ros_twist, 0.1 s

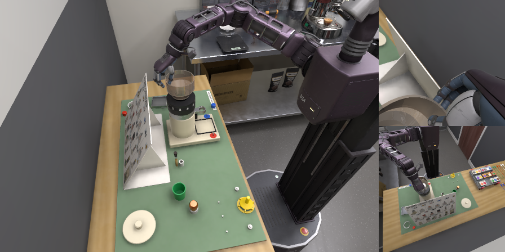R 609 -205 1128, -3 -1 -100, 97 25 -3, 16, tips 13 25 105, 20 53 105, 5 54 105, -8 34 56, -18 33 50. Base. Camera 637 539 1665, -11 -68 -73, -98 18 -2

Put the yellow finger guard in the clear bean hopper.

twist: {linear: {x: 0.000, y: -0.002, z: 0.073}, angular: {x: 0.00, y: 0.00, z: 0.00}}
gripper: {position: 0.016}
thumb: {thumb_x: 0.000, thumb_y: 0.000, thumb_z: 0.000}
index: {index_x: 0.000, index_y: 0.000, index_z: 0.000}
middle: {middle_x: 0.000, middle_y: 0.000, middle_z: 0.000}
ring: {ring_x: 0.000, ring_y: 0.000, ring_z: 0.000}
little: {little_x: 0.000, little_y: 0.000, little_z: 0.000}
cmd_vel: {linear: {x: 0.000, y: 0.000}, angular: {z: 0.00}}
